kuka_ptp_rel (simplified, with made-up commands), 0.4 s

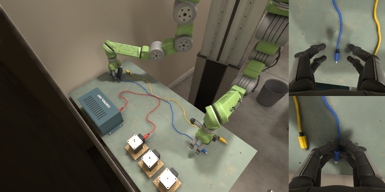R joints 61 -5 56 50 135 128 78, 301 -587 16, 0 0 -100, 100 -8 0, 0, tips 19 -3 147, 18 11 147, -18 13 146, -18 -12 145. L joints -8 -24 56 79 132 132 127, 455 146 31, 10 -1 -99, -97 21 -10, 58, tips 19 37 146, 18 -37 146, -18 -37 146, -18 37 146. Torso joints 748. Base. Camera 844 163 814, -48 -44 -76, -60 79 -8

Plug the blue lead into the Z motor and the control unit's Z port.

R: PTP_REL {A1 -0.07, A2 0.11, A3 -0.09, A4 -0.07, A5 0.00, A6 -0.04, A7 0.09}
L: PTP_REL {A1 -0.01, A2 -9.01, A3 -5.04, A4 18.52, A5 8.77, A6 -14.69, A7 8.77}
L: GRIP(55.8)
L: SET_index({index_x 0.0, index_y 0.8, index_z 0.9})
